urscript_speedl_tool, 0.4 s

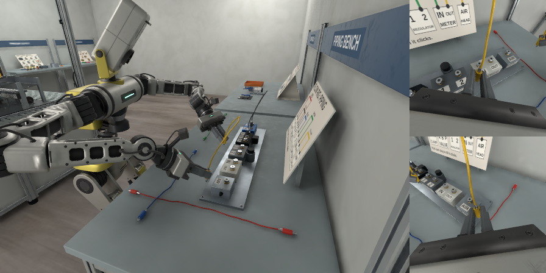R -4 371 542, 78 57 25, 39 -12 -91, 12. L 70 371 786, 51 57 -65, -83 12 -55, 12. Base. Camera 497, -1 42 91, 100 2 0

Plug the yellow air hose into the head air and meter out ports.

speedl(in_tool([0.066, -0.045, 0.077, -0.15, 0.47, 0.33]), a=5) # right
rq_move(254) # right
speedl(in_tool([0.091, 0.087, 0.108, 0.16, 0.47, -0.35]), a=5) # left
rq_move(254) # left
set_base([0.000, 0.000, 0.000])
